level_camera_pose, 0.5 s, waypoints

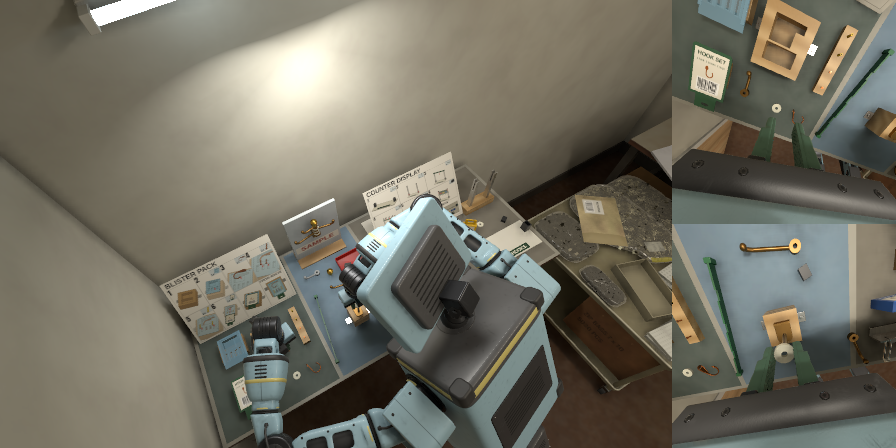R -56 1248 502, 0 100 1, 89 0 46, 25. L -304 1203 334, -1 100 0, 80 1 60, 24. Base. Camera 1394, -9 82 56, 99 11 0
R486812376500600501589500546025 L424801333499600500580501560024 B500500500

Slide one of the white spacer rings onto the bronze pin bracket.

R486814375500600501589500546000
